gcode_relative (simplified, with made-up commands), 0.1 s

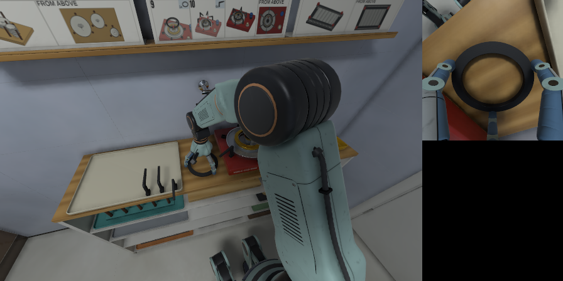R 462 54 19, -1 -1 -100, 94 34 -1, 140, tips 0 -78 147, 68 40 146, -67 39 147. Base. Head -23 45. Camera 58 179 583, 65 -27 -71, -39 -92 0

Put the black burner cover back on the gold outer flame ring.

G91 G1 X0.1 Y0.0 Z13.6 A0.0 B0.0 C0.0 S125.5
